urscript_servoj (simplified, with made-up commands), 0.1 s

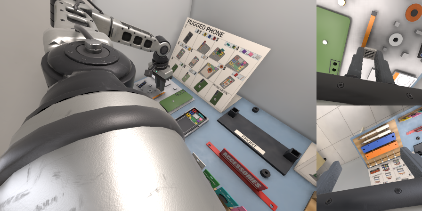R joints 0 130 43 99 -38 115 -143, 273 -297 521, 0 0 -100, 0 100 0, 110. L joints 73 98 -101 98 88 -63 18, 286 539 53, 0 0 -100, -31 95 0, 21. Torso joints 418. Base. Head 66 49. Camera 71 71 508, 26 60 -76, 92 -40 0
right: servoj([0.0084, 2.2742, 0.7450, 1.7211, -0.6580, 2.0050, -2.4929])
right: rq_move(0)
left: servoj([1.2792, 1.7054, -1.7559, 1.7078, 1.5390, -1.0945, 0.3216])
left: rq_move(206)
set_torso([0.418])
set_base([0.000, 0.000, 0.0000])
set_head([1.1585, 0.8569])

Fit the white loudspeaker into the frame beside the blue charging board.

left: servoj([1.3531, 1.7224, -1.8147, 1.9050, 1.4434, -1.1271, 0.5004])
left: rq_move(213)
set_head([1.1555, 0.8564])
